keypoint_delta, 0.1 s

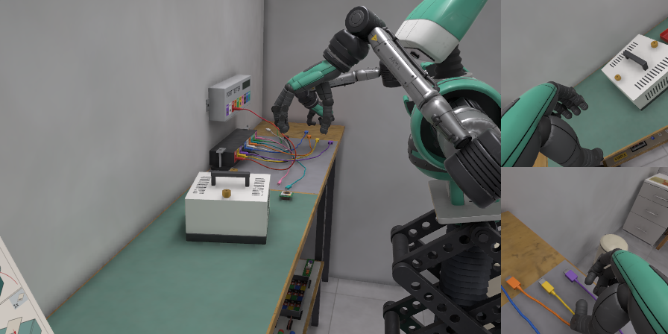R 271 455 1966, -8 89 45, 99 1 15, 13, tips 17 27 106, 18 66 108, 7 43 74, -10 40 66, -21 39 60. L 110 231 996, 0 100 0, 97 0 -23, 61, tips 15 -9 125, 21 -85 126, 4 -85 125, -12 -86 122, -27 -87 110. Base. Camera 538, 0 30 95, 100 -1 0

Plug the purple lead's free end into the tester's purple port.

R508511514513501508523501497t500500500i500500500m500500500r500500500l500500500 L500500500504500499495500501t500500500i500501500m500500500r500500500l500500500 B500500500
